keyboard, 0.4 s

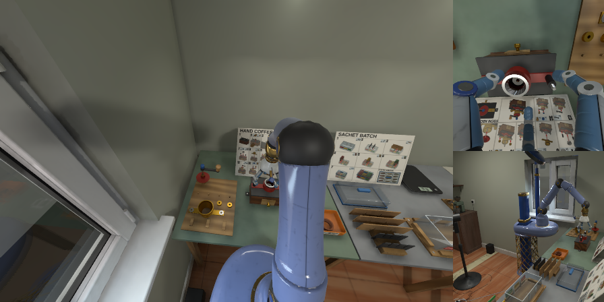R 197 625 480, 0 100 0, -78 0 63, 89, tips 0 -53 147, 45 27 146, -46 26 147. Base. Head 0 42. Camera 783, 0 67 74, 100 0 0

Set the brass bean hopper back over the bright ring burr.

> a88 r9 s26 e8 z8
